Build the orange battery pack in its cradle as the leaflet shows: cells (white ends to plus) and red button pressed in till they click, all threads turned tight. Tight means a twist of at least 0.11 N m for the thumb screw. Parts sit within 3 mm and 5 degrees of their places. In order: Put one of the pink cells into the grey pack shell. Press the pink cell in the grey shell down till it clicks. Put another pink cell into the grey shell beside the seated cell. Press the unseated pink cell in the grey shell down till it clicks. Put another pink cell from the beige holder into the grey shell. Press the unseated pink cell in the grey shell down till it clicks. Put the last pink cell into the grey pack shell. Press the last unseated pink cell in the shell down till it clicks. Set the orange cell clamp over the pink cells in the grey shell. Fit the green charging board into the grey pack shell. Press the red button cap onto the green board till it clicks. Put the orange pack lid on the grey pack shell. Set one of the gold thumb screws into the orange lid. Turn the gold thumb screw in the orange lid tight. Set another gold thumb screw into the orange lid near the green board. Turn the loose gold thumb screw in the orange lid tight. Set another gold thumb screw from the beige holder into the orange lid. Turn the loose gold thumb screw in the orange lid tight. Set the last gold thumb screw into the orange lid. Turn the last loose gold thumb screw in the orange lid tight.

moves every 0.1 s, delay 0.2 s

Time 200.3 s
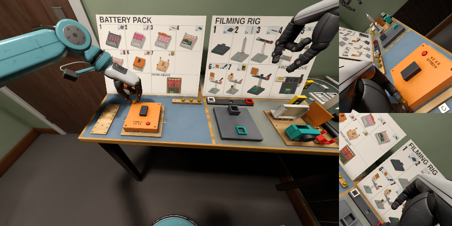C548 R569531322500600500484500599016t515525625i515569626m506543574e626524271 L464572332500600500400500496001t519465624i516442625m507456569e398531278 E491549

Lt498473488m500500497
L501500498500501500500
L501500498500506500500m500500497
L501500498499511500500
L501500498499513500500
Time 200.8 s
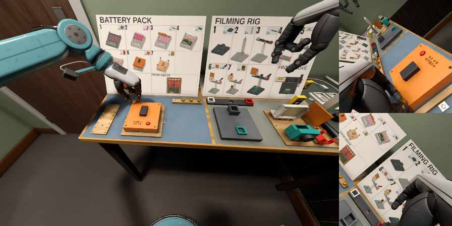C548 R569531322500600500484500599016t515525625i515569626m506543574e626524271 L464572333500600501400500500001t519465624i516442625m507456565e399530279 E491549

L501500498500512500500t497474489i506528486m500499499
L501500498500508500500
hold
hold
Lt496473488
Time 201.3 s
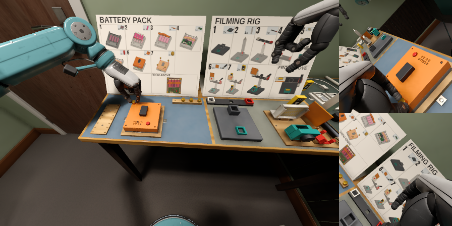C548 R569531322500600500484500599016t515525625i515569626m506543574e626524271 L464572332500600500401500517002t519465624i516442625m507455563e403531281 E491549

hold
hold
hold
hold
hold
hold
Lt495473489i505528486
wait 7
L500501500
hold
hold
hold
hold
hold
Lt495473488
hold
hold
hold
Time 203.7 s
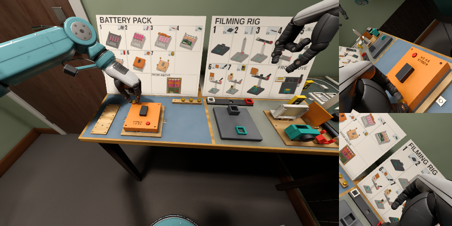C548 R569531322500600500484500599016t515525625i515569626m506543574e626524271 L464572332500600500401500517002t517466624i517442625m507455562e403531282 E491549

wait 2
Lt497479492i503522490
Lt498493498i501508498
Lt500501500i500499500
L500501500500501500500t500501500i499498500
Lt500502500i499498500
Lt500502500i499498500
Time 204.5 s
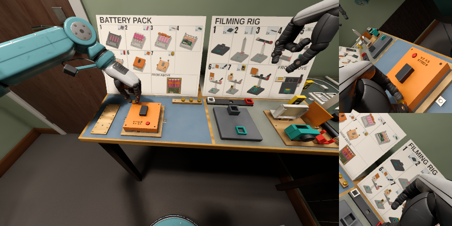C548 R569531322500600500484500599016t515525625i515569626m506543574e626524271 L464572332500600500402500517003t517467624i517441626m507455562e403532282 E491549

Lt500505500i500494500m500500502
Lt499505500i499494500
Lt499503500i499496500m500500505
Lt499501500m500500506
Lt499500500m499500506
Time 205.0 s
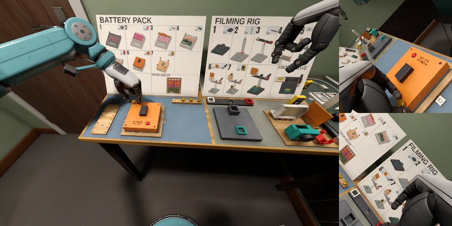C548 R569531322500600500484500599016t515525625i515569626m506543574e626524271 L464572332500600500402500518011t517472625i516435625m507455564e403532282 E491549

Lt499500500m499499504
Lm500500502
Lm500500502
Lm500500502
Lm500500502
hold
Lm500501501
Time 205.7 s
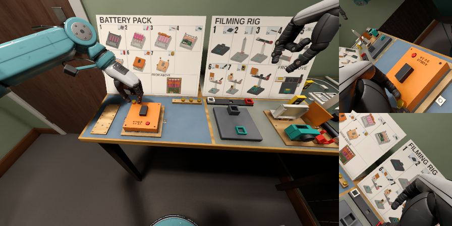C548 R569531322500600500484500599016t515525625i515569626m506543574e626524271 L464572332500600500402500518013t515473625i516434625m506455572e403532282 E491549

Lm500501501
hold
Lm500500501
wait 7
L500491500500497500500t500502500i500498500
L500482501500492500500
L498477502500481500500e488484491
L496479503500470500500e480480484
L492480504500463500500
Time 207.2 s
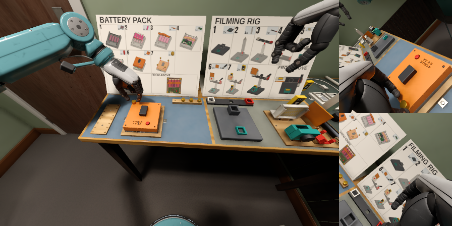C548 R569531322500600500484500599016t515525625i515569626m506543574e626524271 L464569332500600500401500513015t515474625i516433625m506456574e402530281 E491549

L489480505500461500500
L487481507500461500500
L487482509500461500500e489475481
L485483509500460500500e494474484
L484484509500460500500e497475485
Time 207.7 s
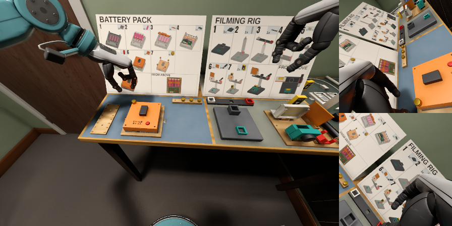C548 R569531322500600500484500599016t515525625i515569626m506543574e626524271 L460558335499600500412499452016t515475625i516432626m506456574e392519271 E491549

L483485510501460500500e502476489
L483485511501461500500e507475492
L483484511500461500500e512476496
L483484511500460500500e516477499
L482485511500460500500e519480502
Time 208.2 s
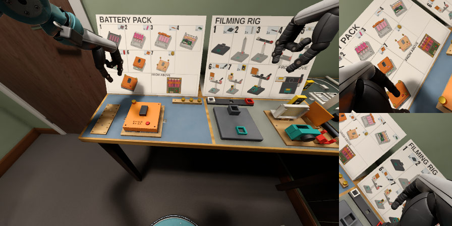C548 R569531322500600500484500599016t515525625i515569626m506543574e626524271 L451549340499600500466500406016t515475625i516432626m506456574e392506265 E491549

L483485510501461500500e522481504
L483485510501461500500e526483507
L484485510500463501500e528486509
L488489508500471501500e523492509
L492493505500481500500e517494506
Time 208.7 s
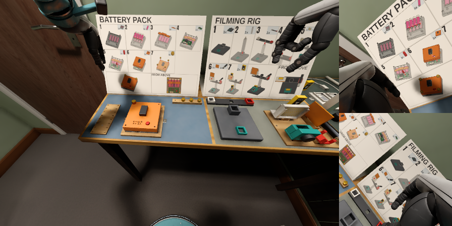C548 R569531322500600500484500599016t515525625i515569626m506543574e626524271 L443542345500600500529500404016t515475625i516432626m506456574e403495266 E491549

L496497502500490500500e509497503
hold
L500500500
hold
hold
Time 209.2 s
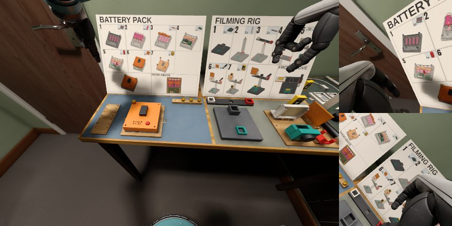C548 R569531322500600500484500599016t515525625i515569626m506543574e626524271 L438538348500600500563500423016t515475625i516432626m506456574e410493269 E491549

B499497500
B498490500
B495478500
B493466501
B490456501
B488449501
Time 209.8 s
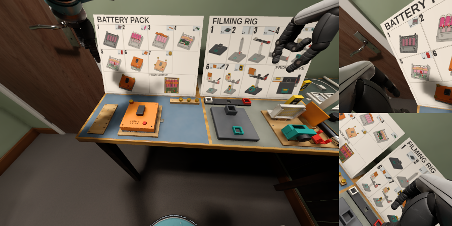C548 R569531322501600500484500599016t515525625i515569626m506543574e627524271 L438538348500600500563500422016t515475625i516432626m506456574e410493269 E491549

B487443501
B487439501
B486437501
B486437501
B486440501
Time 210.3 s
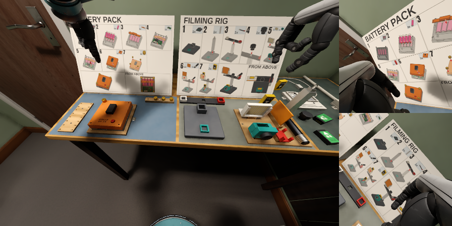C548 R569531322500600500484500599016t515525625i515569626m506543574e626524271 L438538348500600500563500422016t515475625i516432626m506456574e410493269 E491549

B488445501
B489452501
B491461500
B493471500
B496482500
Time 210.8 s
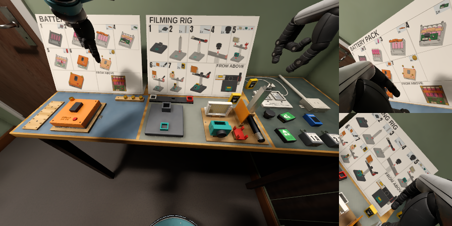C548 R568531322500600500484500599016t515525625i515569626m506543574e626524271 L438538348500600500563500422016t515475625i516432626m506456574e410493269 E491549

B499493500
hold
hold
hold
hold
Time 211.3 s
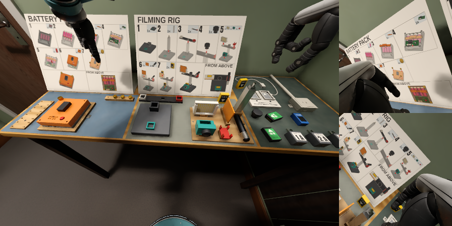C548 R568531322500600500484500599016t515525625i515569626m506543574e626524271 L438538348499600500563500422016t515475625i516432626m506456574e410493269 E491549

hold
hold
L500510500
L501523500
L501539500
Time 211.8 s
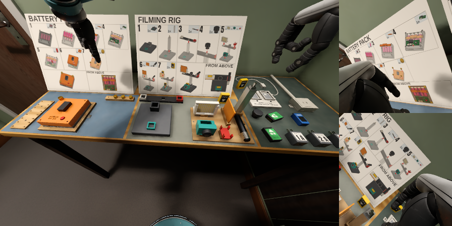C548 R569531322500600500484500599016t515525625i515569626m506543574e626524271 L438538348500600500563500422016t515475625i516432626m506456574e410493269 E491549

L502549500e494514507
L502554500500501500500
L502551500
L501540500
L501526500
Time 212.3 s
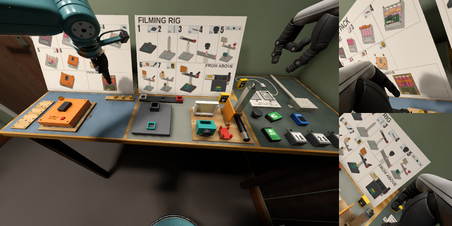C548 R568531323500600500484500599016t515525625i515569626m506543574e626524271 L439561348499600500562500422016t515475625i516432626m506456574e407500273 E491549

L501513499
hold
hold
hold
hold
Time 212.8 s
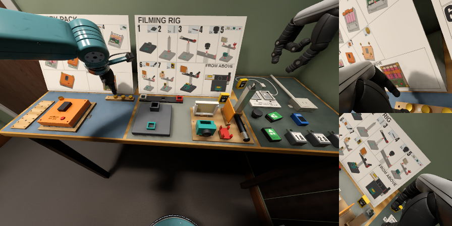C548 R569531323500600500484500599016t515525625i515569626m506543574e626524271 L439571348500600500562500422016t515475625i516432626m506456574e406505276 E491549

hold
L499499501
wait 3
L500505500
L500510499500500499500e502501502
L500514499
L501513500
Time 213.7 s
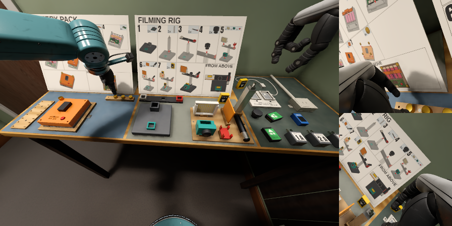C548 R569531323500600500484500599016t515525625i515569626m506543574e626524271 L439572348500600500562500422016t515475625i516432626m506456574e406505276 E491549

L500513500
L500510500
L500506500
hold
hold
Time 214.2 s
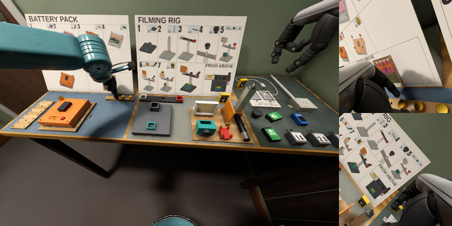C548 R569531323500600500484500599016t515525625i515569626m506543574e626524271 L439578348500600500562500422016t515475625i516432626m506456574e406507277 E491549

Lt500496500i500503500
Lt500494500i500505500
Lt500494500i500505500
Lt500495500i500505500
Lt500495500i500505500
Lt499495500i500506500
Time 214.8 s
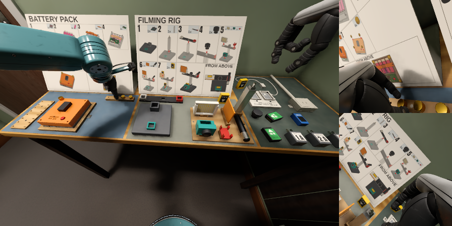C548 R569531323500600500484500599016t515525625i515569626m506543574e626524271 L439578348500600500562500422008t515469625i516437626m506456574e406508277 E491549

Lt499497500i500504500
Lt500496498i501504498m500500499
Lt501492497i501508497m500500497
Lt502489496i502511496
Li501510497m500500497
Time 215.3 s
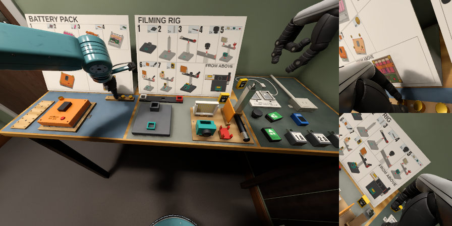C548 R569531323500600500484500599016t515525625i515569626m506543574e626524271 L439578348500600500562500422004t515467625i516440626m506456574e406508277 E491549

Lm500500497
Lt501490497i502510497m500500497
Lm500500497
hold
Lm500500497
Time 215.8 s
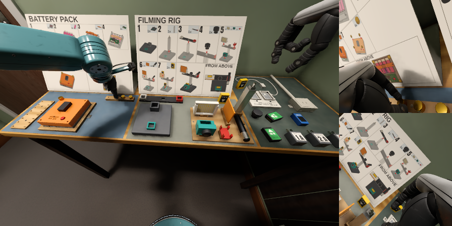C548 R569531323500600500484500599016t515525625i515569626m506543574e626524271 L439578348500600500562500422003t515466624i516441625m507456569e406508277 E491549

L500495500
L500485500
L498473498500494500500m500500497
L494465495500484500500
L485466490500474500500e509483495
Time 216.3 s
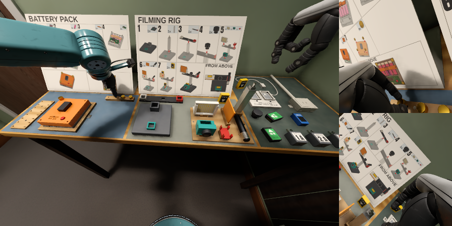C548 R569531322500600500484500599016t515525625i515569626m506543574e626524271 L439576348500600500562500422003t515466624i516441626m507456566e406507276 E491549

L473474481500468500500e504483492
L461483473499464500500
L453492467499464500500
L449499464499464501500
L448501463499464501500e478498482
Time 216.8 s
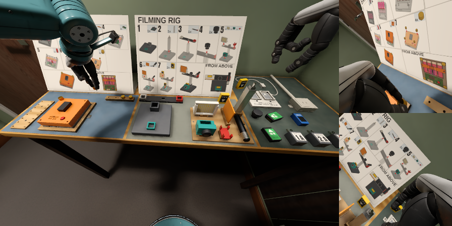C548 R568531323500600500484500599016t515525625i515569626m506543574e626524271 L426560338501600500593499464003t515466624i516441626m507456564e407499272 E491549

L448501463499464500500
L448501463499464500500
L451506465499464501500
L457512470499464501500e482509487
L469517478499469501500
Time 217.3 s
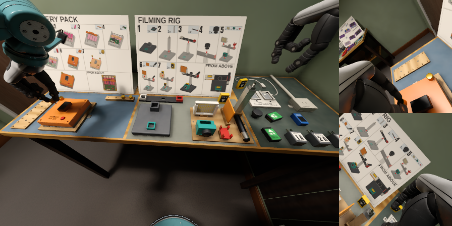C548 R569531323500600500484500599016t515525625i515569626m506543574e626524271 L400561319501600500596499528003t515466624i516441626m507456564e395499262 E491549

L483519488499479500500
L493515495500488500500
L498508498500495501500
hold
L500500500
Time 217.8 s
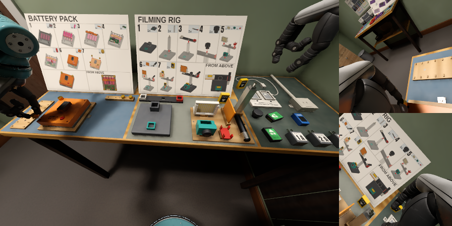C548 R569531322500600500484500599016t515525625i515569626m506543574e626524271 L388568311500600500577499563003t515466624i516441626m507456564e389504260 E491549

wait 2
L501501500
L501503500500500499500
L501504500t502490497m500499499
L500504500
L500504500
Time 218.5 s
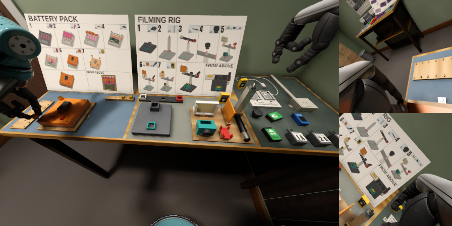C548 R569531322500600500484500599016t515525625i515569626m506543574e626524271 L389569311500600500577500563003t515466624i516441626m507456564e389504260 E491549

L500504500
L500504500
L500504500
L500503500
hold
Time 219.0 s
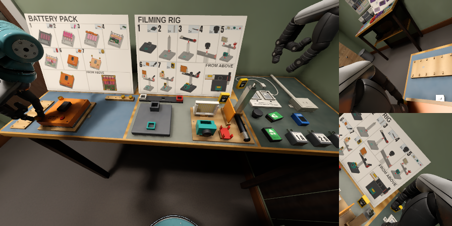C548 R569531322500600500484500599016t515525625i515569626m506543574e626524271 L389571311501600500577500563003t516466624i516441626m507455563e388505260 E491549

hold
L499501500500523500500t502488497i501512496
L499501500500545500500t502488496i502513495e480502475
L499501500500555500500e470513466
L500502500500556500500t500487496e467524463
L500501501500556500500t500487496e466532458
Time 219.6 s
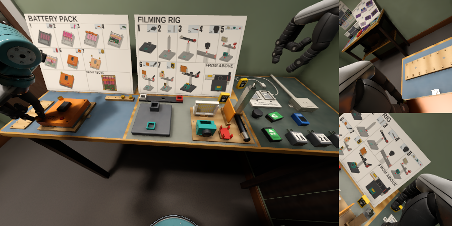C548 R569531322500600500484500599016t515525625i515569626m506543574e626524271 L388571311500600500589500546003t517466624i516441625m507455563e385506256 E491549

L500501501500556499500i501512496
L500501501501556499500e475536453
L500501501501557500500
L500501500501557500500
L500501500501556500500
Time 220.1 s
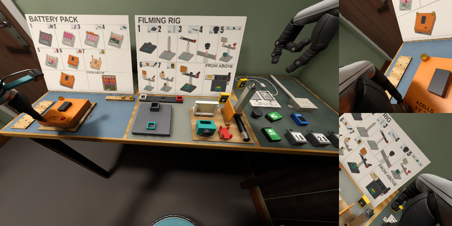C548 R569531323500600500484500599016t515525625i515569626m506543574e626524271 L389572311501600499587499450003t517466624i516441625m507455563e369521235 E491549

L500501500501554499500
L500501500500552499500
L500501500500550500500
L500501500501549500500
L500501500501550499500t499488496e501492518
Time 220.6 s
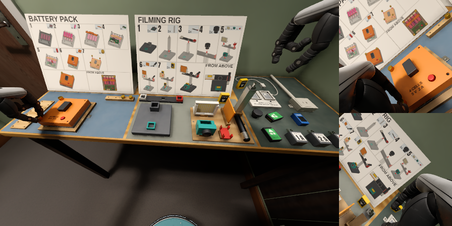C548 R569531322500600500484500599016t515525625i515569626m506543574e626524271 L389571311500600499495499400003t517466624i516441625m507455563e366532219 E491549

L500501500500552499500
L501500500500553500500
L501500500500555500500e511488545
L501500500500556500500
L500500500500556500500
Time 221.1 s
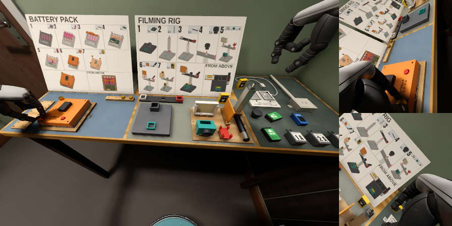C548 R568531323500600500484500599016t515525625i515569626m506543574e626524271 L389572311500600500418500443003t517466624i516441625m507455563e367529230 E491549

L500500500500556501500e524495551
L501500500500556501500e528491548
L501500500500545501500t499493498i501507498
L500500500499523501500t500499500i500501500
L500500499499503501500t500501500i500499500
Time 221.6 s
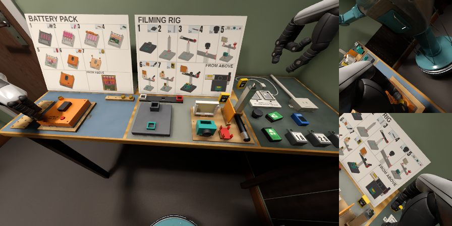C548 R569531322500600500484500599016t515525625i515569626m506543574e626524271 L389571311501600501404501530003t517466624i516441625m507455563e378524255 E491549

L500500500500491501500t500501500i500498500
L500500500500478501500t500501500i500498500
L499500500500460501500t500502500i500497500e481498468
L499500500500447501500t500503500i500497500
L499499500500442500500i500497500m500500501
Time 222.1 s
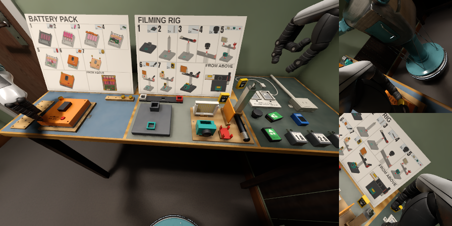C548 R569531322500600500484500599016t515525625i515569626m506543574e626524271 L389571311501600500413501548006t517469625i516439625m507455563e378524257 E491549

L499500500500441499500t499501500m500502504
L499500500501441499500m500501508
L500500500501443500500t499500500m500501505
L500500500501446500500
L500500501501448500500m500500502
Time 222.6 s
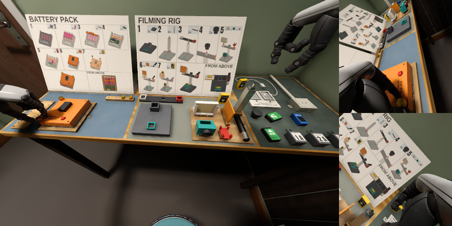C548 R568532323500600500484500599016t515525625i515569626m506543574e626524271 L389572311500600499415499447010t516471625i516435626m507456567e368528231 E491549

L500499501501450500500
L500499501501451499500
L500500500500450499500m499500502
L500500500500448500500m499500502
Re499500500 L500499500500445500500m500500502e505481527
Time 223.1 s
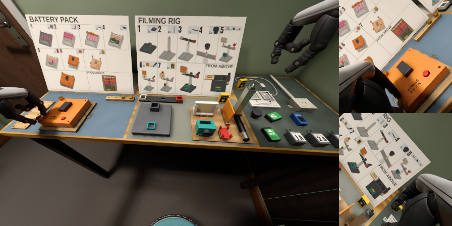C548 R568531323500600500484500599016t515525625i515569626m506543574e626524271 L389572311500600499493499400010t516471625i516435626m507456571e366532219 E491549

L499499500500443500500i499500500m500500502
L499499500500441501500m500500502e514471545
L500501500499441501500
L499500500499441501500e524474550
L500500499499441500500
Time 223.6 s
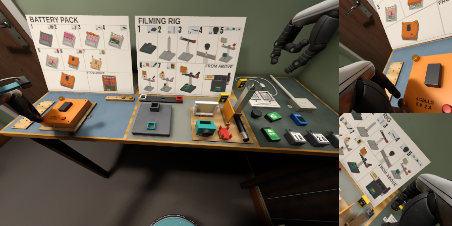C548 R568532323500600500484500599016t515525625i515569626m506543574e626525271 L389572311502600500572499431010t516471625i515435626m506457573e369523234 E491549

L500499499499441501500e527488545
L501501499498441500500e529487540
L501500500499454500500t499495500i501506500
Le512494513
Lt500495500i501506500
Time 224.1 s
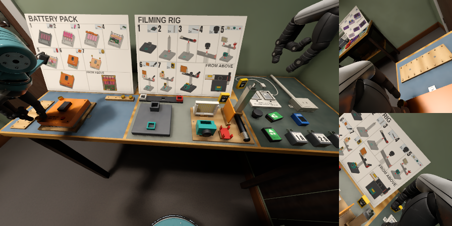C548 R569531322500600500484500599016t515525625i515569626m506543574e626524271 L388571311501600501595499530010t516471625i515435626m506457574e381513256 E491549

Lt500499500i500506500
Lt500498499i500502499
Lt501493498i501507498m500500499
Lt501487496i502511496m500500497
L500500500500504500500t501485495i502513495
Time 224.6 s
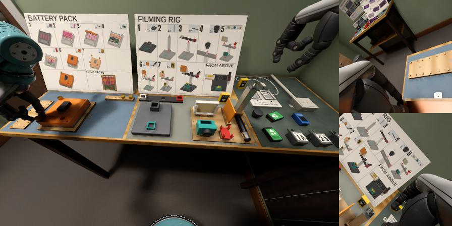C548 R569530322500600500484500599016t515525625i515569626m506543574e626524271 L389571311500600500582499557005t515468625i516441626m506457574e384511259 E491549

L500500500500524500500m500500497
L500500500500546500500i502513495m500500497
L500500500500557500500m500500497e477503464
L500500500500560500500m500500497
L501500500500560499500
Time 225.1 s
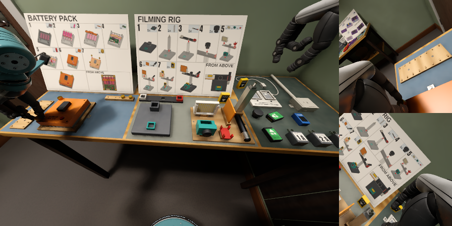C548 R569531322500600500484500599016t515525625i515569626m506543574e626524271 L389571311500600500599500516003t516467624i516442625m506456570e380512254 E491549

L501500500500560499500m500500497e473535450
L500500500500560499500
L500500500501560500500
L500500500501557500500m500500497
L500500500500554499500
